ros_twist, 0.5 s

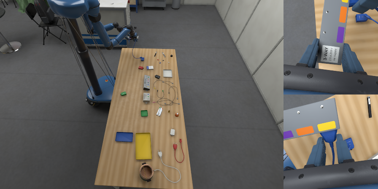R 540 -99 1040, 37 13 -92, 67 -72 17, 26. L 496 18 1031, 57 -35 -74, -69 -69 -20, 50. Base. Camera -205 -1678 2206, 28 53 -80, 88 -47 -1

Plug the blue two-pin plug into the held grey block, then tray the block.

right_twist: {linear: {x: 0.000, y: 0.000, z: 0.000}, angular: {x: 0.00, y: 0.00, z: 0.00}}
right_gripper: {position: 0.000}
left_twist: {linear: {x: 0.000, y: 0.000, z: 0.000}, angular: {x: 0.00, y: 0.00, z: 0.00}}
left_gripper: {position: 0.040}
cmd_vel: {linear: {x: 0.000, y: 0.000}, angular: {z: 0.000}}
